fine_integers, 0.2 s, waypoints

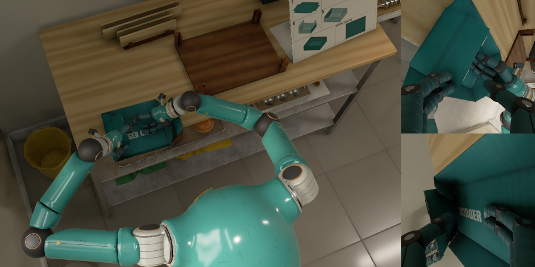R 533 118 40, 19 75 -63, -14 -62 -77, 50, tips 0 -34 146, 12 33 147, -12 33 147. L 474 181 105, 34 -55 -76, 39 -66 65, 48, tips 0 34 146, 12 -34 147, -12 -29 146. Base. Camera -224 311 1642, 37 -22 -90, -39 -92 7
53309,11832,4040,-22460,2571,-1381,4964,0,-3368,14561,1151,3319,14679,-1152,3293,14683,47409,18119,10548,23683,6485,2511,4825,0,3392,14557,1151,-3355,14685,-1152,-2931,14611,0,0,0

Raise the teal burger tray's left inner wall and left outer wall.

53266,11667,3399,-22475,2625,-1320,5695,0,-3391,14564,1151,4039,14675,-1152,4156,14767,47563,25711,11194,23675,6477,2503,5012,0,3410,14558,1151,-3320,14680,-1151,-3310,14714,35,-59,-5
